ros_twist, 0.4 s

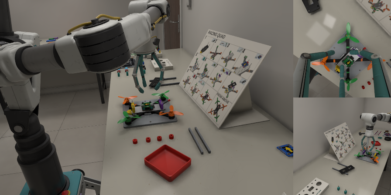R 537 -38 87, 1 0 -100, 24 -97 0, 55, tips 0 -34 199, 30 17 200, -29 17 199. Base. Camera 468 -860 428, 7 90 -42, 99 -11 -8

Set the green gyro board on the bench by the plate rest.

twist: {linear: {x: -0.019, y: -0.085, z: -0.062}, angular: {x: 0.02, y: 0.02, z: -0.37}}
gripper: {position: 0.055}
thumb: {thumb_x: 0.000, thumb_y: 0.000, thumb_z: 0.000}
index: {index_x: 0.000, index_y: 0.000, index_z: 0.000}
middle: {middle_x: 0.000, middle_y: 0.000, middle_z: 0.000}
cmd_vel: {linear: {x: 0.000, y: 0.000}, angular: {z: 0.000}}
